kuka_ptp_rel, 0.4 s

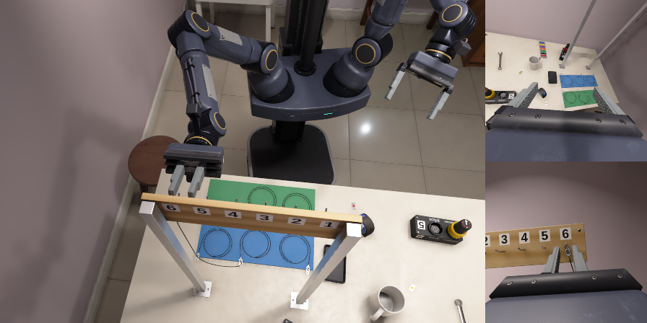R joints 39 31 48 73 -11 -32 145, 707 -407 1395, 89 -18 41, -19 -98 0, 24. L joints 44 -16 43 107 34 47 141, 446 147 1248, 64 -49 -60, -42 -87 26, 110. Torso joints 534. Base. Camera 979 -308 1957, -50 2 -87, 8 100 -3

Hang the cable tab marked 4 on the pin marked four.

R: PTP_REL {A1 4.24, A2 -6.14, A3 0.45, A4 12.80, A5 3.94, A6 -5.49, A7 0.70}
L: PTP_REL {A1 0.05, A2 0.09, A3 0.10, A4 -0.05, A5 -0.08, A6 -0.05, A7 0.06}
